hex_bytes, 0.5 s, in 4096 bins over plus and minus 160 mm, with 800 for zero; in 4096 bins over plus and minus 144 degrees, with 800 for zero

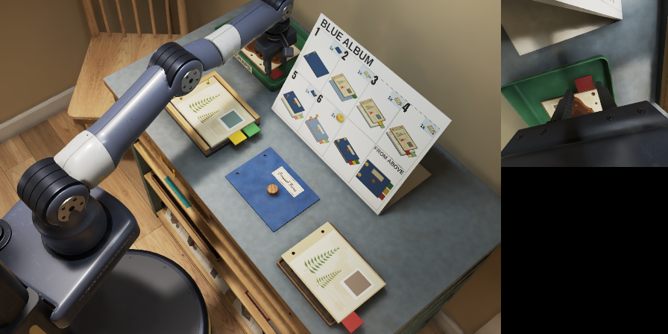R 63 1153 1072, 3 100 3, -79 4 -61, 44. Base. Camera 1196, -1 84 53, 100 1 0

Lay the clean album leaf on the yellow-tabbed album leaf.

7FEB3A6A0800800800901800800800
